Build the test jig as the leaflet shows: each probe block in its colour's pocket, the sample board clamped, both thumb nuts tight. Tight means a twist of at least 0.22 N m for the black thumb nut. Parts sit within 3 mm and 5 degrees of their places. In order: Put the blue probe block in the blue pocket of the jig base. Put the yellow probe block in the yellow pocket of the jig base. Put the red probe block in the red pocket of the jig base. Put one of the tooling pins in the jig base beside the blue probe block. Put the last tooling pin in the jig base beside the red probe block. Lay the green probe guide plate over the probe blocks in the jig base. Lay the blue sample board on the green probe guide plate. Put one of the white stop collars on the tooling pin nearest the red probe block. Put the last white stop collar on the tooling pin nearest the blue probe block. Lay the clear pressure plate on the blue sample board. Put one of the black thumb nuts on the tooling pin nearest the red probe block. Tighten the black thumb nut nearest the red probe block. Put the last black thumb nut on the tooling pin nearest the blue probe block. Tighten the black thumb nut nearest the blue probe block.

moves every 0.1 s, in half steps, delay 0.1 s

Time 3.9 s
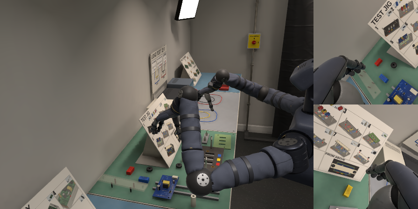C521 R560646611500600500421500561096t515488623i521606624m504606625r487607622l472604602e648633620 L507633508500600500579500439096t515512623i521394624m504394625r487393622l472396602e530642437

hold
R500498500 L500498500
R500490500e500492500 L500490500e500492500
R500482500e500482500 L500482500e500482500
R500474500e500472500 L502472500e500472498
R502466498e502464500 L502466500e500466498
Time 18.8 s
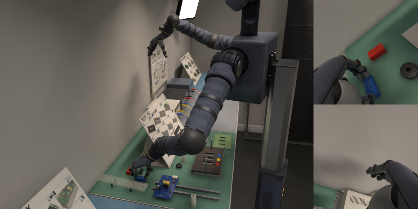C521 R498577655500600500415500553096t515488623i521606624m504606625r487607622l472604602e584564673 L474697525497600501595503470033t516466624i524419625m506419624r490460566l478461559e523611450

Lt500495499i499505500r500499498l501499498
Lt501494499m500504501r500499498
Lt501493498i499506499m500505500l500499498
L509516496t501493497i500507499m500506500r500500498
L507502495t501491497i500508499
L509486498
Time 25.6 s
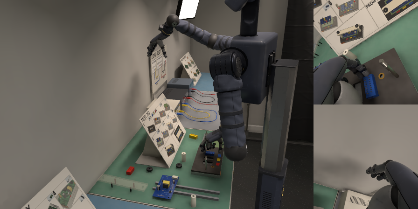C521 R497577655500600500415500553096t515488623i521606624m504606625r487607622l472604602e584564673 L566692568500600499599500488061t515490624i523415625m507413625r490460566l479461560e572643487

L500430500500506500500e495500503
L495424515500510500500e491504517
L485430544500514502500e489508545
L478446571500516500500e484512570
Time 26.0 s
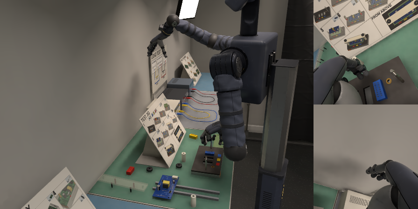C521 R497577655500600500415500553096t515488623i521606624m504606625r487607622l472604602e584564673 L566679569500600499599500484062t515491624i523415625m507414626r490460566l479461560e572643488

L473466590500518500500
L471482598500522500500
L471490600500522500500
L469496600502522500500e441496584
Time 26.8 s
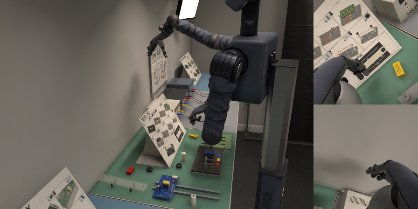C521 R497577655500600500415500553096t515488623i521606624m504606625r487607622l472604602e584564673 L554670609499600499589500455062t515491624i523414625m507414626r490460566l479461560e552643523

L473532588500518498500e423452573
L481546568500516498500e438456555
L490562533502512500500e454468528
L495566505502508500500e470484507
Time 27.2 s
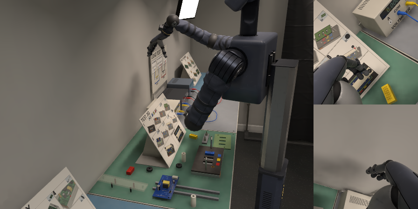C521 R497578655500600500415500553096t515488623i521606624m504606625r487607622l472604602e584564673 L549676628500600499582500443062t515491624i523414625m507414626r490460566l479461560e537633539

L497558495502504498500e488496498
L501540496
hold
L500504500
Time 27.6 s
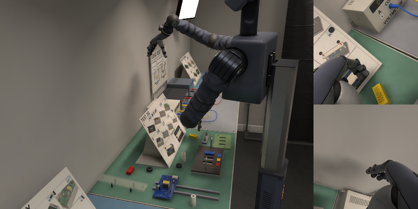C521 R497577655500600500415500553096t515488623i521606624m504606625r487607622l472604602e584564673 L548688629500600500580500440062t515491624i523414625m507414626r490460566l479461560e534631540

hold
hold
L500516498
L500532500
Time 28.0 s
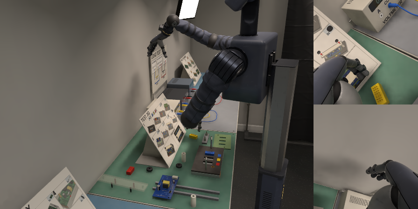C521 R497577655500600500415500553096t515488623i521606624m504606625r487607622l472604602e584564673 L548688629500600500580500440062t515491624i523414625m507414626r490460566l479461560e534632540

L500540500
L500540500
L500536498
L500526498
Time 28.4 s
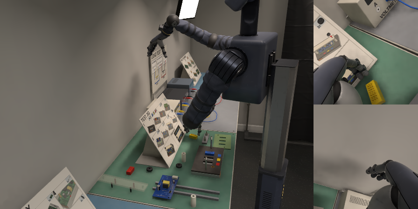C521 R497577655500600500415500553096t515488623i521606624m504606625r487607622l472604602e584564673 L548696629500600500580500440062t515491624i523414625m507414626r490460566l479461560e536632540

L500514500
L500504500
hold
hold
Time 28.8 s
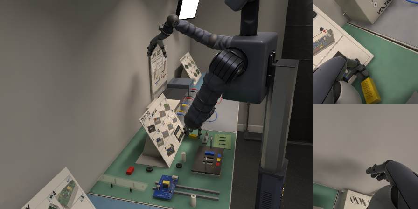C521 R497577655500600500415500553096t515488623i521606624m504606625r487607622l472604602e584564673 L548700629500600500580500440062t515491624i523414625m507414626r490460566l479461560e538633540

Lt500495500i500505500m500504500
Lt500494500m500505500
Li500505500m500505500
Lt500496500i500505500m500505500
Lt500496500i500505500m500505500
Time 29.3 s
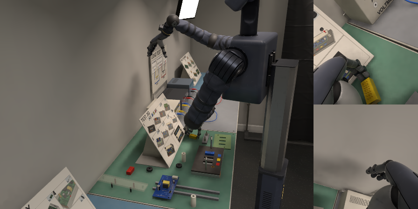C521 R497577655500600500415500553096t515488623i521606624m504606625r487607622l472604602e584564673 L548700629500600500580500440052t515486624i523419625m507419626r490460566l479461560e538633540

Lt500496500i500505500m500506500
Lt500496500i500505500m500506500
Li500502500m500503499
Lt501483497i499507499m499507497r500500497l500499498
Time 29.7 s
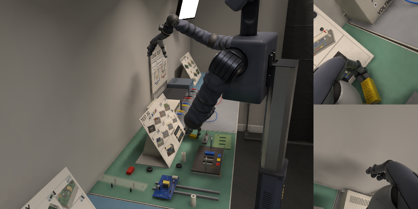C521 R497577655500600500415500553096t515488623i521606624m504606625r487607622l472604602e584564673 L548700629500600500580500440045t515485624i524425625m507425626r490460566l479461560e538633540

Lt502471493i499512498m499512496l501500497
Lt502468491i499514497m499514495r500500497l501499497
Lt502468491i499516496m500516495r500500497l501499497
Li499517496
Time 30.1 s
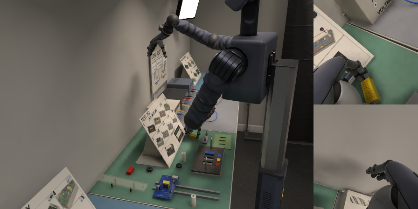C521 R497577655500600500415500553096t515488623i521606624m504606625r487607622l472604602e584564673 L548700629500600500580500440043t515482624i523425625m506425625r490460563l479461557e538633540

Lr500500497l500500498
Lt503468491r500500497l500500498
L500496500
L500484500r500499497l500499498
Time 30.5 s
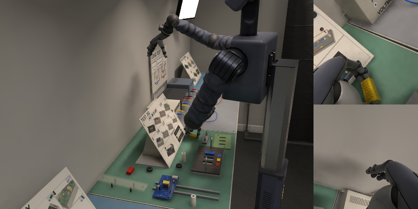C521 R497577655500600500415500553096t515488623i521606624m504606625r487607622l472604602e584564673 L548700629500600500580500440042t515482624i524425625m507425625r491460559l479460554e538633540

L500466500e485494501
L500446500500498500500e479492502
L500432498500496500500r499499499l500499499e481492503
L502416488498494500500e482492499
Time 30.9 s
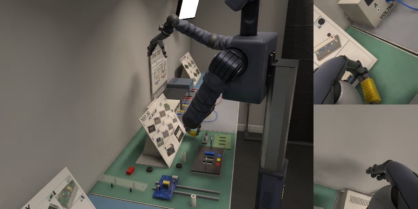C521 R497578655500600500415500553096t515488623i521606624m504606625r487607622l472604602e584564673 L548693629500600501580500440042t515482624i524425625m507425625r491459557l479459552e535632540

L505408476498492500500e481494494
L508422447500490500500e481504474
L512446415500490500500t504468491r500499499l500500499e483516450
L518468396498488500500e488520437
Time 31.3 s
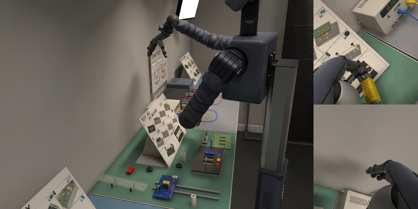C521 R497578655500600500415500553096t515488623i521606624m504606625r487607622l472604602e584564673 L549675623500600501584500445042t515482624i524425625m507425625r490458557l478458552e531631538

L519482390498488500500e492520433
L519490390498488502500e497520428
L519496390498486502500e500518427
L521502390498486500500e503516423
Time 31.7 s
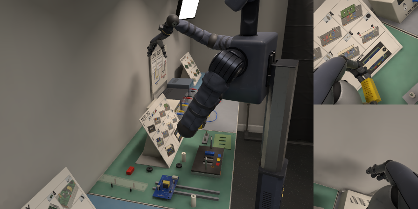C521 R497577655500600500415500553096t515488623i521606624m504606625r487607622l472604602e584564673 L552670600500600501588500452042t515482624i524425625m507425625r490457556l478458551e528636523

L519506390498488500500e503512419
L519512390498488500500
L519518390500488500500e528512397
L518532397500488500500e552512380
